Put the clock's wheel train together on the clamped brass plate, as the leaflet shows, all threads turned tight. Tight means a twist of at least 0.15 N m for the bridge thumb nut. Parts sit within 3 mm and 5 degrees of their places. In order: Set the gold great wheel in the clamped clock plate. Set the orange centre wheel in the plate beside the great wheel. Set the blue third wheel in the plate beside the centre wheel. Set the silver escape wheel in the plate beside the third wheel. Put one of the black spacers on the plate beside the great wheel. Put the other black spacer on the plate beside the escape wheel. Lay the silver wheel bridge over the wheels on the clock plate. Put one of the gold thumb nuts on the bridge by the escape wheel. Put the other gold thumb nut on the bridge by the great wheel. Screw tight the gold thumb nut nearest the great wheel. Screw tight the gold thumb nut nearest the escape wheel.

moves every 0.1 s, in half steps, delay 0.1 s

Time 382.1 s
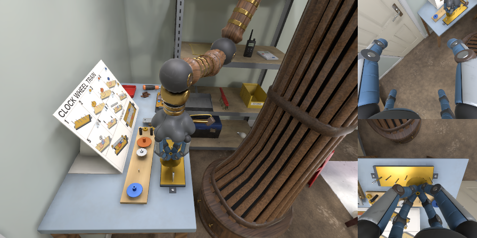C538 R500618352499600501432500427006t500489679i512500679m500515679r487500678e549559444 L579499247449586497492498600195t500610679i610500679m500390679r390500679e672522272

hold
Ri486502492
R505500504
R508502504
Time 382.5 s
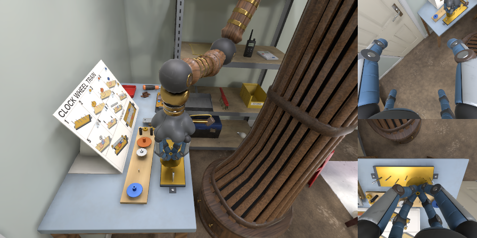C538 R500618353500600501432500427006t500489679i512500679m500515679r487500678e550559444 L579499247449586497492498600195t500610679i610500679m500390679r390500679e672522273

R508504504
R502508503
R500510503
R501508502
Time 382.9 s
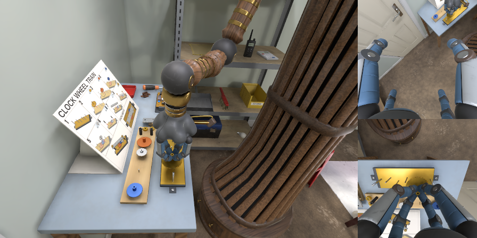C538 R501620353500600501432500427006t500489679i512500679m500515679r487500678e550559444 L579499247449586497492498600195t500610679i610500679m500390679r390500679e672522272

R502508503m501483490r514502492
R502510503
R500510503
R500508503
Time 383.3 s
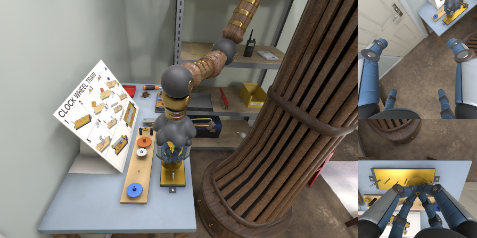C538 R501622353500600501432500427006t500489679i512500679m500515679r487500678e551559444 L579499247449586497492498600195t500610679i610500679m500390679r390500679e672522272

R502508503
R502508503
R501508502
R501508502t500509495m500482490r514502492
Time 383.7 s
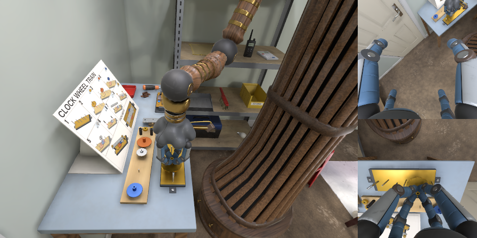C538 R501625353500600501432500427006t500489679i512500679m500515679r487500678e551559444 L579499247449586497492498600195t500610679i610500679m500390679r390500679e672522272

R501508504
R501510504
R501510502
R501508502
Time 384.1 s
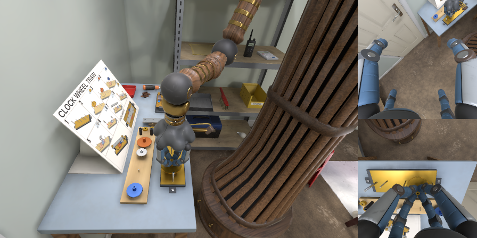C538 R501627353500600501432500427006t500489679i512500679m500515679r486500678e551559444 L579499247449586497492498600195t500610679i610500679m500390679r390500679e672522272

R502508503
R502510503
R501510502
R500508503
